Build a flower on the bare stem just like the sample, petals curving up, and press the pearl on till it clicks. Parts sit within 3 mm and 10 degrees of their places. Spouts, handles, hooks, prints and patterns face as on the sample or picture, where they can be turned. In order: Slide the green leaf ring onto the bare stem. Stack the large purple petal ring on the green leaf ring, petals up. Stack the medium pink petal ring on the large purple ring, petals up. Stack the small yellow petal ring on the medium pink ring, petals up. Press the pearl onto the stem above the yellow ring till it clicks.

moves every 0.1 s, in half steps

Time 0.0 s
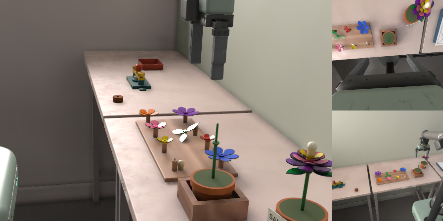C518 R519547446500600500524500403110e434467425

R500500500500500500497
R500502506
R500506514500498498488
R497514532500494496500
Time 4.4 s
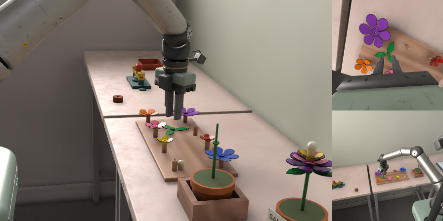C518 R508605541500600500569500428022e469504472

R500530500
R500526500
R500520500
R500514500
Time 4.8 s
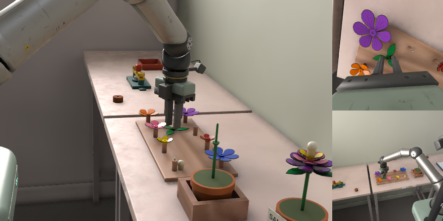C518 R508610541500600500569500428022e470506473

R500510500
R500506500
hold
R500502500500500500497
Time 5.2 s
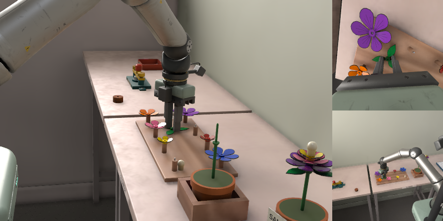C518 R508612541500600500569500428022e470507474

hold
R500500500500500500497
hold
R500500500500500500497
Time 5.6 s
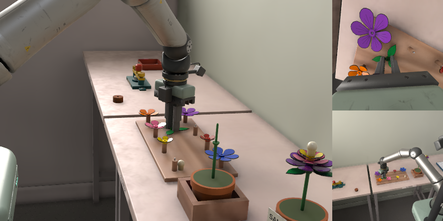C518 R508612541500600500569500428016e470507474

hold
R500500500500500500497
hold
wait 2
R500490500
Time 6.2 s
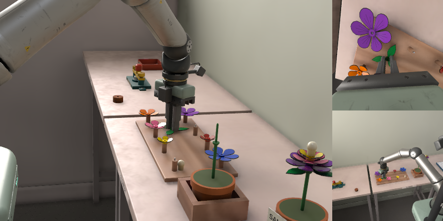C518 R508612541500600500569500428011e470507474

R500478500
R500462500
R502450498
R502446490
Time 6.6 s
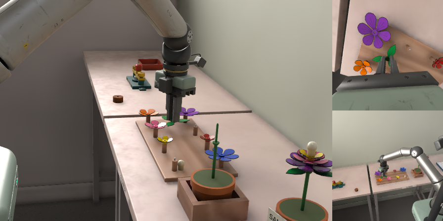C518 R508606541500600500569500428011e469503472

R504450476500496500500
R509450452498492500500
R513446430498490500500
R516444416500486500500
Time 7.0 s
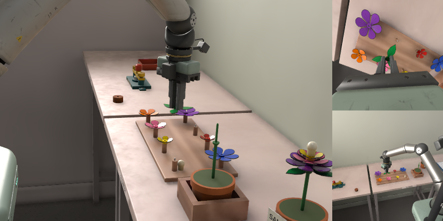C518 R510594534500600500572500430011e466494463

R518446410500484500500
R518450406500486502500
R518452406500486502500
R518454404500484500500
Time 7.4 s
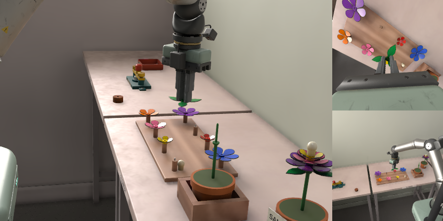C518 R514583513500600500579500439011e462483448

R518458402498484500500
R520460402498486500500
R520462402500486500500
R518464400500484500500
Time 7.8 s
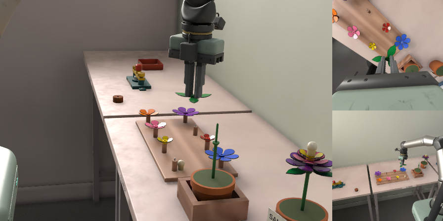C518 R518572489500600500587500450011e456476435

R518466400498484500500
R520468400498486500500
R520472398500486500500
R520478400500486502500
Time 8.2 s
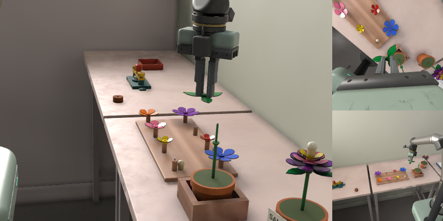C518 R522565466501600500592500461011e449472426

R520484406498484500500
R515496420498484500500e493496470
R511506434500488500500
R509516456500490500500
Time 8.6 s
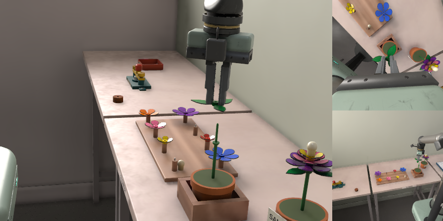C518 R526564448500600500596500471011e447471419

R504522476
R502520490
R502514496500498500500
R500508500
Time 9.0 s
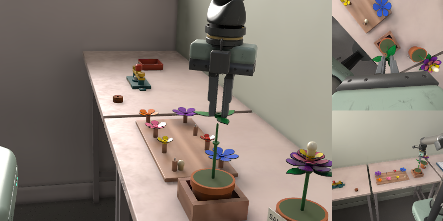C518 R527568445500600500597500474011e449471418

hold
hold
hold
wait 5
R500506500
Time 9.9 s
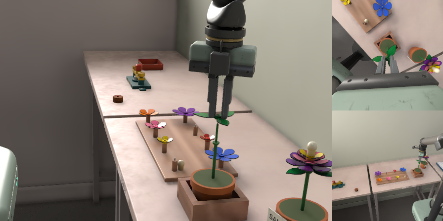C518 R527568445500600500597500474011e449471418

R500512500
R500514500
R500510500
R500510500
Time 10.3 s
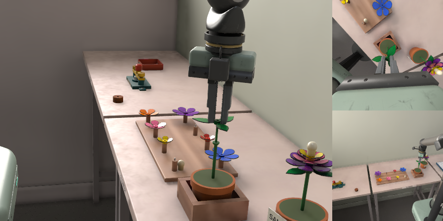C518 R527571445500600500597500475011e450472418

R500512500
R500514500
R500516500
R500518500
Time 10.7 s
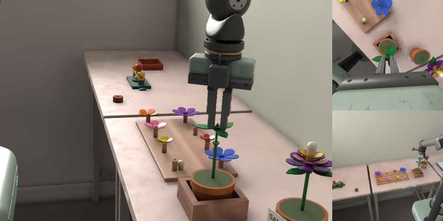C518 R527574445500600500597500474011e451472418

R500518500
R500518500
R500518500
R500514500
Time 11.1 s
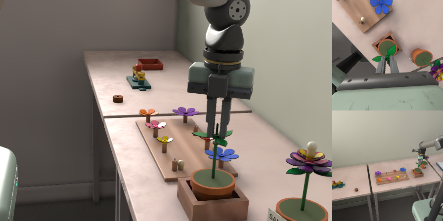C518 R527578445500600500597500474011e453473418

R500510500
R500508502
R500506502
hold
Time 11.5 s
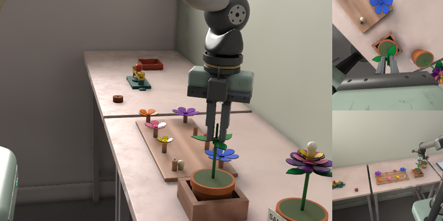C518 R527580445500600500597500474011e454474418

hold
hold
R500500500500500500510
hold
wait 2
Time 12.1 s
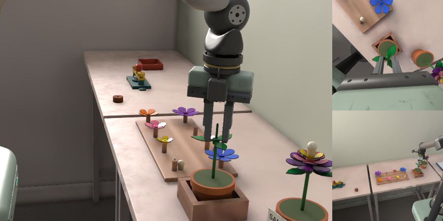C518 R527580445500600500597500474021e454474418

hold
hold
R500490500
R500478500
R500464500
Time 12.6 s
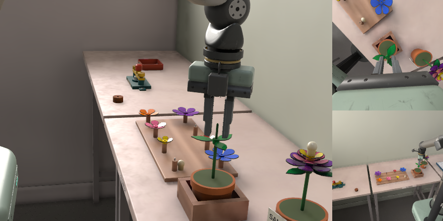C518 R527577445500600500597500474021e453473418

R500454502500500500503
R500458514500502500500
R497472530500504500508
R497484558500506500500
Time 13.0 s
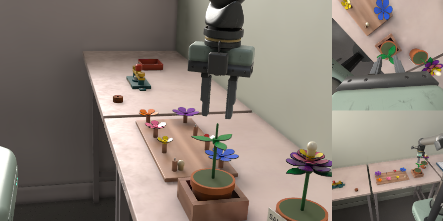C518 R526568450501600500596499472032e449472419

R493492580500508500509
R492500596500508500500
R492508604500510500509
R492512610500510500500
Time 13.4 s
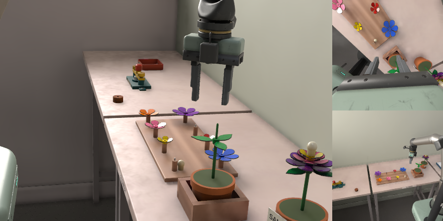C518 R524569472500600500594500466050e453474426

R490514610500510500509
R490518608500510500500
R492520606500510500509
R492522606502510500500
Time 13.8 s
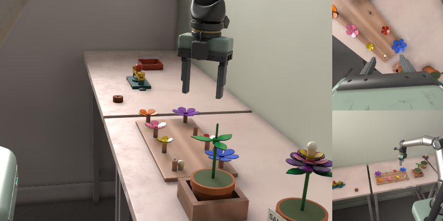C518 R522573496500600499591500458068e461479437

R492524606502510500509
R492526604500510500500
R492528604500510500503
R492528606502510500500
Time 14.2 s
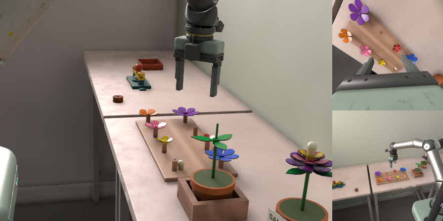C518 R521579519500600500587500451080e467488451

R492530604500510500500
R492536602500510498500
R492538602502510498500
R492540598502508500500
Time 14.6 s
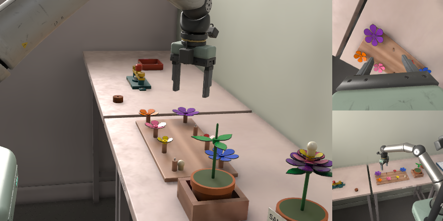C518 R519586542500600500583500445080e470501468

R494544588500508500500
R495544572500510500500
R495540556502508500500
R497536536502506498500
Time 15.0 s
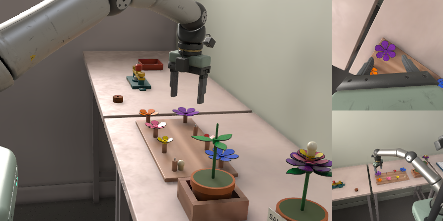C518 R518596557499600500580500440080e471517481

R500530520500504498500
R500522508500502500500
R500516502
hold
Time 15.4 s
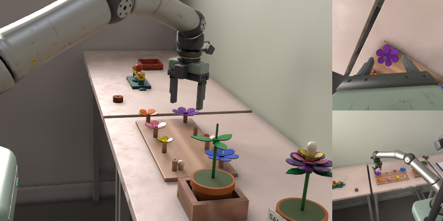C518 R518600559500600500579500438080e471521484

R500502500
hold
hold
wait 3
R500506500
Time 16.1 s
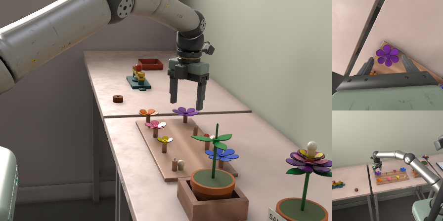C518 R518601559500600500579500438080e471521484

R500512500
R500520500
R500522500500500500497
R498518498
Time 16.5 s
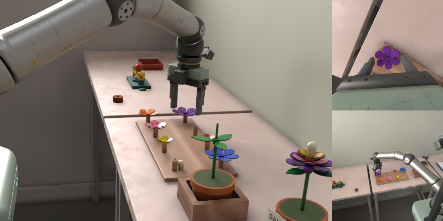C518 R518605559500600500579500438077e472523484

R498512498500500500497
R500506500
hold
hold
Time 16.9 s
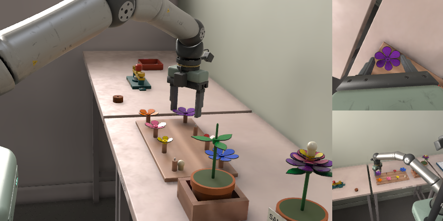C518 R517606559500600500579500438074e472523484

R500500500500500500497
R500500500500500500496
hold
R500500500500500500497
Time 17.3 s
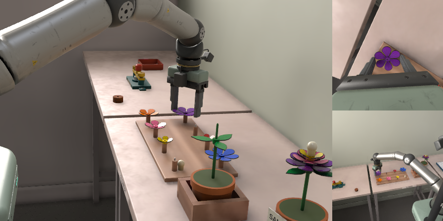C518 R517606558500600500579500438070e472523484

hold
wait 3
R500490500
R500478498
R500466488
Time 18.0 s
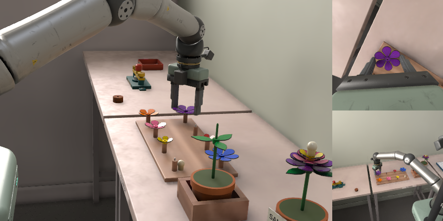C518 R517604558500600500579500438069e472522484

R502458474500498500500
R505450450500494500500e507442452
R505448426500490500500
R508448410500490500500
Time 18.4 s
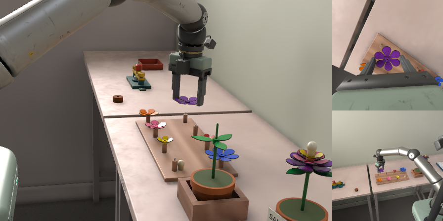C518 R518593548500600500581500442069e472509474

R508450404500490500500
R508454402500488502500
R508456400500488502500
R508458398498490500500
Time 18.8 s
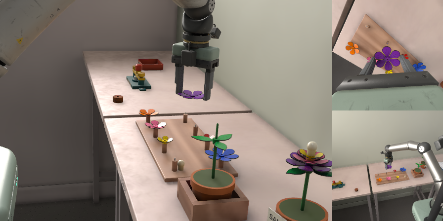C518 R520584529500600500585500448069e470493457

R508460398498490500500
R508462398500488502500
R510464398500488502500
R510464396498488500500
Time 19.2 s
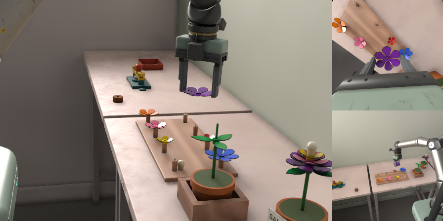C518 R522574503500600500590500457069e464483442

R508466396498488500500
R508470396500490500500
R508472396500490500500
R508474394500488500500
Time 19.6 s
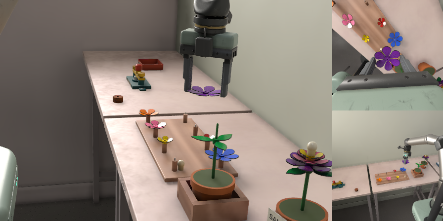C518 R524567480500600500594500465069e456475430

R510476394498488502500
R510482394498490502500
R508490400500490500500
R506496414500490500500
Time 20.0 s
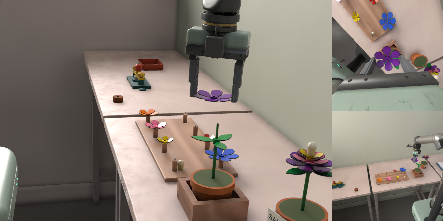C518 R526563456500600500596500473069e449471422

R505506432498490500500
R505516454498492500500
R503522472500496500500
R502520486
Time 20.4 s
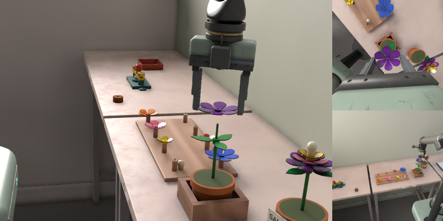C518 R526566445500600500598500479069e448471419

R500514496
R500508500
hold
hold
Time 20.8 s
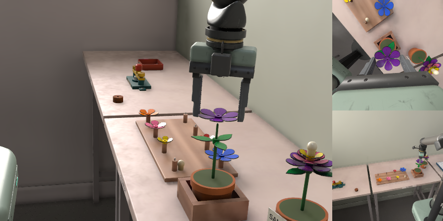C518 R527568445500600500598500478069e449471418

hold
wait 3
R500506500
R500510500
R500510500
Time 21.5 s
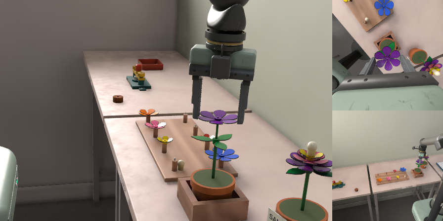C518 R527570445500600500598500478069e449472418

R500510500
R500510500
R500512500
R500514500
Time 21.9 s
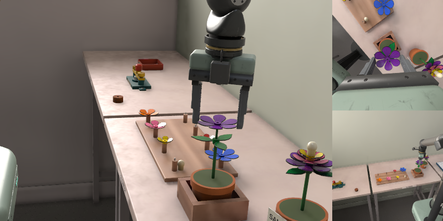C518 R527572445500600500598500478069e450472418

R500516500
R500518500
R500518500
R500516500
